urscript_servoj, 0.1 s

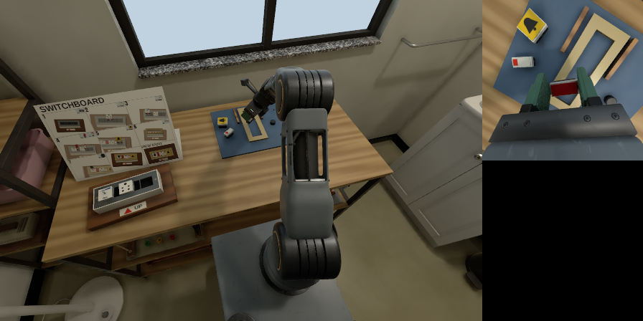R joints 13 45 85 41 38 -84, 650 -59 107, 40 32 -86, 64 -77 1, 44. Torso joints 496. Base. Camera 9 148 713, 55 -15 -82, -26 -97 0
servoj([0.2284, 0.7866, 1.4763, 0.7203, 0.6606, -1.4600])
rq_move(137)
set_torso([0.496])
set_base([0.000, 0.000, 0.0000])

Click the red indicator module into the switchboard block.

servoj([0.1324, 0.7082, 1.6114, 0.7875, 0.6415, -1.5647])
rq_move(160)
